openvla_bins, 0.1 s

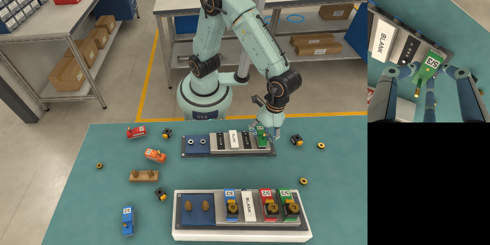R 311 45 832, 4 64 77, 100 -1 -5, 30, tips 0 -28 147, 16 13 145, -16 14 145. Base. Camera 758, -8 -65 -76

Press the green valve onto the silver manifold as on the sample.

128 129 129 128 128 128 28 128 128 128 128 128 128 128 128 128 128 128 128
